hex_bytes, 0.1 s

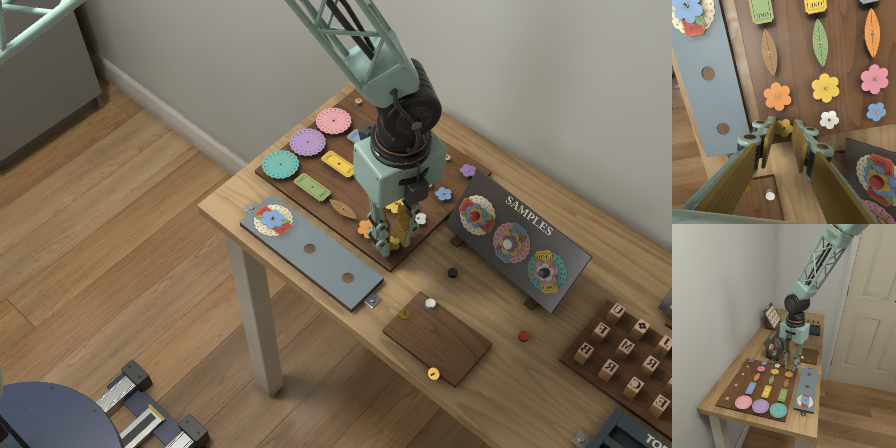R 85 1142 790, 0 100 0, 87 0 50, 28. Base. Camera 1185, -1 81 58, 100 1 0

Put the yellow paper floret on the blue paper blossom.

8117FD7AD800800800DC5800800800
